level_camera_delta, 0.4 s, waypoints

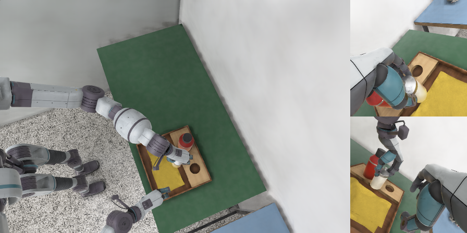R -31 1176 23, 31 94 15, 83 -34 44, 38, tips 23 18 143, 23 98 145, 9 55 92. L 60 1240 201, -5 100 -2, -100 -5 6, 49, tips 21 -23 153, 30 -91 155, 5 -92 154. Base. Camera 1387, 3 94 34, 100 -4 0

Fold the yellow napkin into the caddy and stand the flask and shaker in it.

R500500500500500500501t499500500m500500500 L590508474499510498485t502470493i499521495m500512497 B500500500
